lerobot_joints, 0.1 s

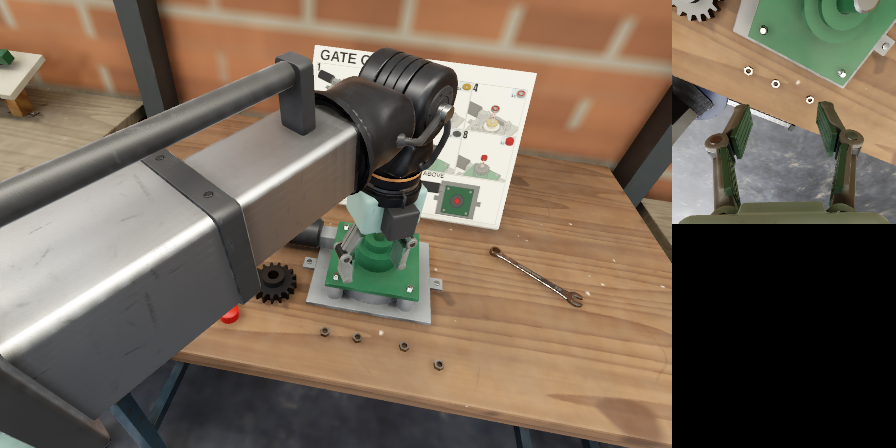R joints 1 95 87 87 0 -95 -62, 681 -15 141, 0 0 -100, 87 -50 0, 62. Torso joints 682. Base. Camera 384 -172 512, 59 44 -68, 64 -76 6
{"j1.pos": 1.4, "j2.pos": 95.1, "j3.pos": 86.5, "j4.pos": 86.5, "j5.pos": 0.0, "j6.pos": -94.9, "j7.pos": -61.5, "grip.pos": 65, "t1.pos": 682.2, "forward.pos": 0.0, "left.pos": 0.0, "turn_left.pos": 0.0}

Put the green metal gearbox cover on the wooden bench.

{"j1.pos": -1.0, "j2.pos": 97.7, "j3.pos": 113.4, "j4.pos": 113.4, "j5.pos": -0.1, "j6.pos": -97.5, "j7.pos": -41.2, "grip.pos": 65, "t1.pos": 682.1, "forward.pos": -0.1, "left.pos": 0.0, "turn_left.pos": 0.0}
